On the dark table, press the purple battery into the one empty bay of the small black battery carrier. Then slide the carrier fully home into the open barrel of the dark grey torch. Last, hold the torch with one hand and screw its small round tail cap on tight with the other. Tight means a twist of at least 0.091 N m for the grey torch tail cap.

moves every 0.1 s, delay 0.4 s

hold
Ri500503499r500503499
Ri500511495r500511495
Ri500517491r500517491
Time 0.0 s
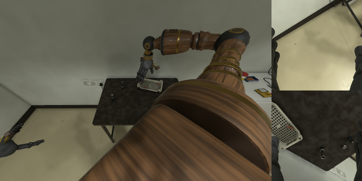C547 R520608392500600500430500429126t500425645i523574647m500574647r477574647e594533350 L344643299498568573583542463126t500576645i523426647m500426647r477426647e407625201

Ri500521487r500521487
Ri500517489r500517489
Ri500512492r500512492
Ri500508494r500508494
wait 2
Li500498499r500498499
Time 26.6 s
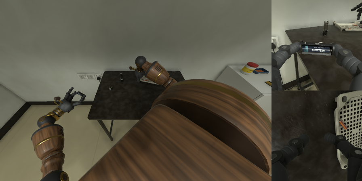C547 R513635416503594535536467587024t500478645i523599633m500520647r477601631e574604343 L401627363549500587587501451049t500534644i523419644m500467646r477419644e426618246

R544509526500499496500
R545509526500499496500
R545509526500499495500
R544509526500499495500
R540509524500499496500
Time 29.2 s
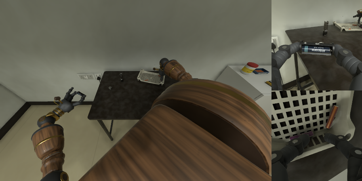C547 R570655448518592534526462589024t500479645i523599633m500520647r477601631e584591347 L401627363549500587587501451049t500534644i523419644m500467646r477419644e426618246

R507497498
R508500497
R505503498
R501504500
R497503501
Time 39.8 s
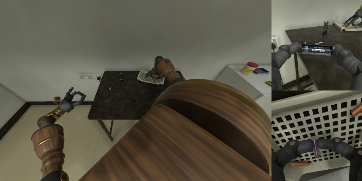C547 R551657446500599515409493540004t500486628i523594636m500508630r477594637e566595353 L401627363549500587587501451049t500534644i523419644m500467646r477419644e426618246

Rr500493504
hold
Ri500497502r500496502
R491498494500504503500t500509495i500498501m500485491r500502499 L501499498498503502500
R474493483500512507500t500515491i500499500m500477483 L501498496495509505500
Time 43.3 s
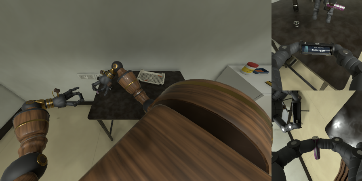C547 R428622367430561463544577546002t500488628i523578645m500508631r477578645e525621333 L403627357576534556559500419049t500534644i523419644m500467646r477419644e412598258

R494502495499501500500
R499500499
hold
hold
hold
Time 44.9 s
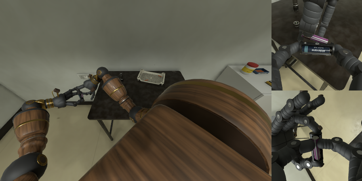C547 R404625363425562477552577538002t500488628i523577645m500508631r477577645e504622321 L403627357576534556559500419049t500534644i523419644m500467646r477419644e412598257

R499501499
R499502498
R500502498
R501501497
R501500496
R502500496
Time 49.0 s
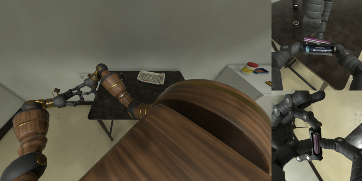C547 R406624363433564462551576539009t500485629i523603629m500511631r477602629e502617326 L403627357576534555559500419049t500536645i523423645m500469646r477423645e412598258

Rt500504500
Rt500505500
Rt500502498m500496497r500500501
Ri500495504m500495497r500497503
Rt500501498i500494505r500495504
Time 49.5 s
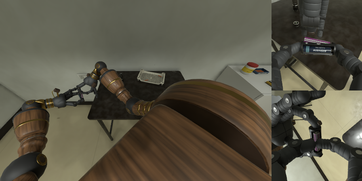C547 R407624363438565455551576539000t500490629i523603629m500505631r477603629e499613330 L403627357576534555559500419049t500536645i523423645m500469646r477423645e412598258

Ri500494505m500496498r500494505
Ri500495504r500494505
R500500499i500494504r500495504
R499501498i500495504r500494504
R498502498m500497498r500496503
R498503497t500501499r500497502
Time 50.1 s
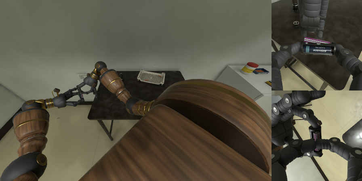C547 R407624363438565455551576539000t500491629i523598633m500504631r477598632e499613330 L403627357576534555559500419049t500536645i523423645m500469646r477423645e412598258

R499502497
R499502497
R499501497i500500499
R499502497i500501499m500498499
R499502497t500503498m500495497r500502499
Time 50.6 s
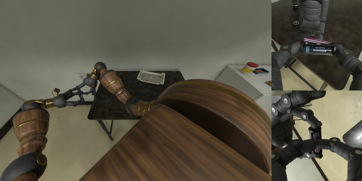C547 R406625362438565455551576539000t500490629i523592638m500504630r477592638e499613329 L403627357576534555559500419049t500536645i523423645m500469646r477423645e412598258

R499502497i500503498m500495498r500503498
R498502496t500503499i500503498r500504497
R498503496t500503499i500503498
R497503496r500503498
R497503496500500500500
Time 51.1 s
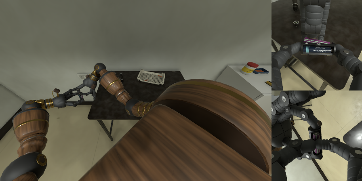C547 R406626361438565455551576539000t500490628i523592637m500504629r477591638e499614328 L403627357576534555559500419049t500536645i523423645m500469646r477423645e412598258

Ri500501499m500495499
R499502498
R501500499 Lt500473492m500535487
R503498500r500501499
R504496502
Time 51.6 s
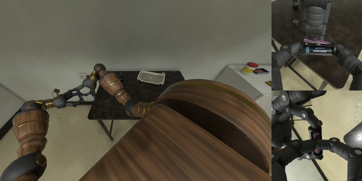C547 R405626360438565456552576539000t500490628i523595635m500504629r477596635e498614327 L403628356576535555559500419049t500536645i523423645m500469646r477423645e412598257

R507492505
R509489508t500504498m500495497r500499500
R507490508t500505498i500499501m500494496r500498501
R504494505m500493496
Ri500498501m500492495r500499501
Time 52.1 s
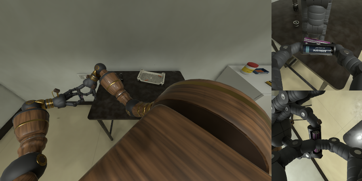C547 R406625361438565456552576539000t500490628i523596634m500503630r477597634e499614328 L403627357576534555559500419049t500536645i523423645m500469646r477423645e412598258

Rt500506497i500498501r500499501
Ri500498501m500491494r500498502 Lt500474493m500535487
Rt500505498i500495504m500493496r500494504
Rt500501499i500494504m500497498r500494504
Rt500496504i500497502m500504504r500497502
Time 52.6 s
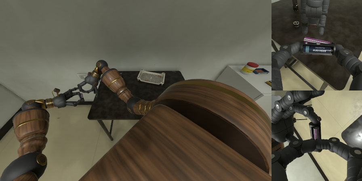C547 R409622364438565456552576539000t500491629i523594636m500504630r477595635e501613331 L403627357576534555559500419049t500535645i523423645m500469646r477423645e412598258

Rt500474517i500504497m500527517r500505497
Rt500451519i500511492m500549520r500510493
Rt500440512i500512491m500561512r500511491
Rt500456503m500545501
Rt500475497i500505496m500526495
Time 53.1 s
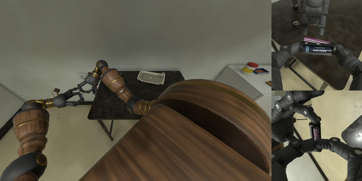C547 R409622364438565456551576539000t500489631i523589639m500506633r477590639e501613331 L403627357576534555559500419049t500535645i523423645m500469646r477423645e412598258

Rt500488496m500511496
Rt500493497
Rt500500498m500498499
R500499500501502501500t500503499m500495500
R500499501503504502500t500506500
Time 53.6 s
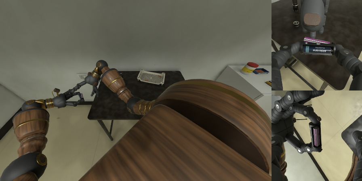C547 R409622364438565455551576539124t500429647i523602629m500571648r477602629e501613331 L403627357576534555559500419049t500535645i523423645m500469646r477423645e412598258

R500499502503505502500t500505500m500495500
R500499502503505503500t500504500m500496500
R499499502503505503500t500503500m500496500
R499499502503504502500t500502500m500496500
R499499502503504502500t500502500m500496500
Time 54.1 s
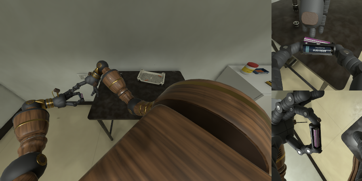C547 R409622364435565460552576539120t500431645i523603629m500568647r477602629e502615330 L403627357576534555559500419049t500535645i523423645m500469646r477423645e412598258

R500500501503505502500t500503500m500496500
R500500501503505502500t500503500m500496500
R499499502503505503500t500503500m500496500
R499500502503505503500t500503500m500496500
R499500501503504502500t500503500m500496500
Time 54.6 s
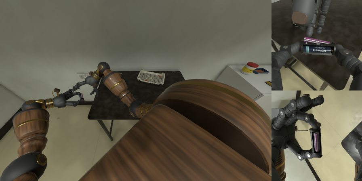C547 R408622366429564469552576539109t500435645i523603629m500561647r477602629e504618327 L403627357576534555559500419049t500535645i523423645m500469646r477423645e412598258

R499500500t500503500m500496500
R498501500t500503500m500496500
R497501501t500503500m500496500
R498501501t500503500m500496500
R498501500t500504500m500496500
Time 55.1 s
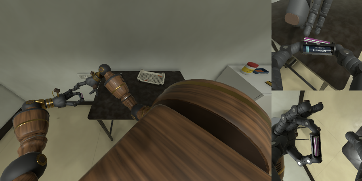C547 R408622367425562479552576539099t500440645i523603629m500556647r477602629e506621324 L403627357576534555559500419049t500535645i523423645m500469646r477423645e412598258

R498501500m500496500
Rt500504500m500496500
Rt500504500m500496500
Rt500504500m500495500
Rt500504500m500495500
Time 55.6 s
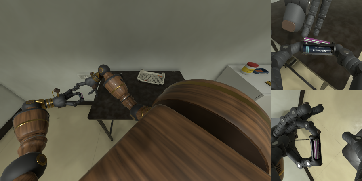C547 R406623367425562479552576539089t500444645i523603629m500550647r477602629e506621324 L403627357576534555559500419049t500535645i523423645m500469646r477423645e412598258

Rt500504500m500495500
Rt500504500m500495500
Rt500504500m500495500
Rt500504500m500495500
Rt500504500m500495500
Rt500504500m500495500
Rm500495500
Rt500503500m500495500
Rt500504500m500495500
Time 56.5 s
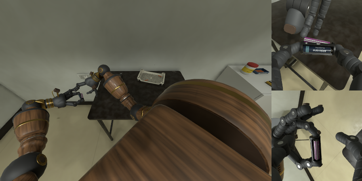C547 R406623367425562479552576539069t500452645i523603629m500538647r477602629e505621324 L403627357576534555559500419049t500535645i523423645m500469646r477423645e412598258

Rt500504500m500495500
Rt500504500m500495500
Rt500505500m500494500
Rm500494500
Rt500505500m500494500
Rt500505500m500494500
Rt500505500m500494500
Rt500506500m500494500
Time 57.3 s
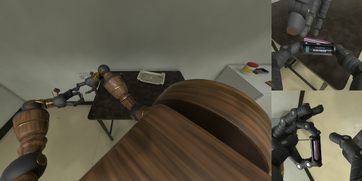C547 R406623367425562479552576539051t500459645i523603629m500528647r477602629e505621324 L403627357576534555559500419049t500535645i523423645m500469646r477423645e412598258

Rt500506500m500494500
Rt500506500m500494500
Rt500506500m500494500
Rt500506500m500494500
Rt500506500m500494500
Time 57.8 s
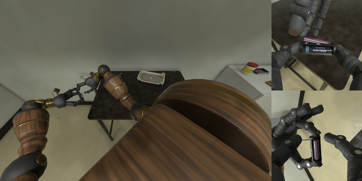C547 R406623367425562479552576539036t500466645i523603629m500519647r477602629e505621324 L403627357576534555559500419049t500535645i523423645m500469646r477423645e412598258

Rt500506500m500494500
Rt500506499m500494499
Rt500507499m500495499
Rt500506500
Rt500505500m500498500
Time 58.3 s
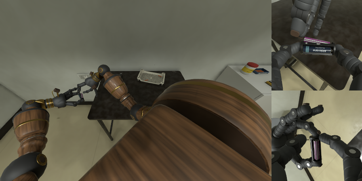C547 R406623367425562479552576539019t500474646i523603629m500511647r477602629e505621324 L403627357576534555559500419049t500535645i523423645m500469646r477423645e412598258

Rt500505500
Rt500505500
Rt500505500
Rt500505500
Rt500505500
